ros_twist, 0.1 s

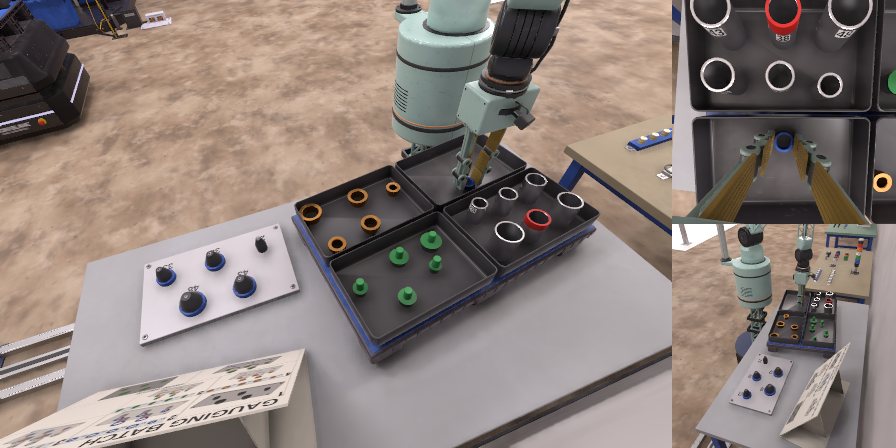R -168 -447 106, -1 1 -100, -100 0 1, 37. Base. Camera -647 -920 666, 16 62 -77, 94 -32 -7

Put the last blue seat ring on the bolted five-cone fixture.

twist: {linear: {x: 0.000, y: 0.000, z: 0.030}, angular: {x: 0.00, y: 0.09, z: 0.00}}
gripper: {position: 0.001}
cmd_vel: {linear: {x: 0.000, y: 0.000}, angular: {z: 0.00}}
